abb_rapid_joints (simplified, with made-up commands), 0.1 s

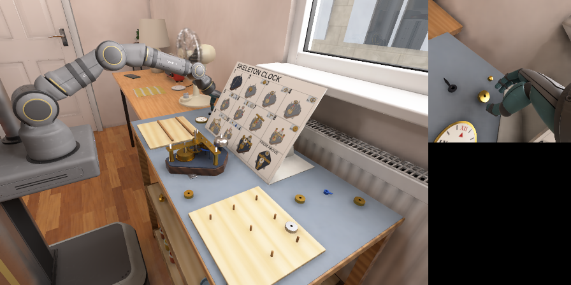R joints -12 57 -14 55 -3 34 25, 702 34 40, 0 0 -100, 97 -26 0, 36, tips 13 15 104, 20 64 105, 6 64 105. Torso joints 450. Base. Camera 222 -797 428, 42 76 -50, 88 -48 1
MoveAbsJ [-11.9,57.1,-14.0,54.7,-2.8,34.3,24.6], v10, fine, tool0;
g_MoveTo 35.8;
Set_thumb [12.7,15.3,104.2];
Set_index [19.8,63.8,105.0];
Set_middle [5.6,63.5,105.1];
Set_torso [450.1];
Set_base [0.0,0.0,0.0];

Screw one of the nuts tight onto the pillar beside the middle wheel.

MoveAbsJ [-13.3,58.6,-14.6,54.3,-3.0,33.6,26.4], v60, fine, tool0;
g_MoveTo 35.6;
Set_thumb [13.0,15.4,104.3];
Set_index [19.7,63.1,105.1];
Set_middle [5.6,63.7,105.1];
Set_base [0.0,0.1,0.0];
